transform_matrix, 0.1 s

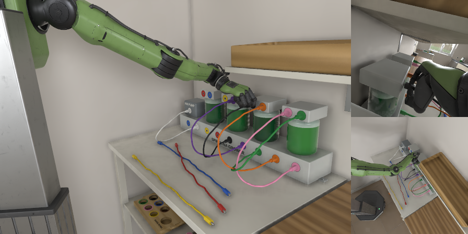R 255 -770 224, -7 -44 -90, -84 -46 29, 1, tips 16 35 105, 18 57 107, 7 46 62, -11 43 56. Base. Camera -771 -464 508, 96 0 -28, -2 -100 -6
matrix: 0.538 -0.840 -0.066 0.255 -0.773 -0.461 -0.436 -0.770 0.336 0.285 -0.898 0.224; gripper: 0.001; thumb: 0.016 0.035 0.105; index: 0.018 0.057 0.107; middle: 0.007 0.046 0.062; ring: -0.011 0.043 0.056
base: 0.000 0.000 0.000

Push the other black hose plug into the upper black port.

matrix: 0.529 -0.848 -0.025 0.264 -0.771 -0.469 -0.431 -0.777 0.354 0.248 -0.902 0.225; gripper: 0.000; thumb: 0.021 0.058 0.091; index: 0.024 0.035 0.091
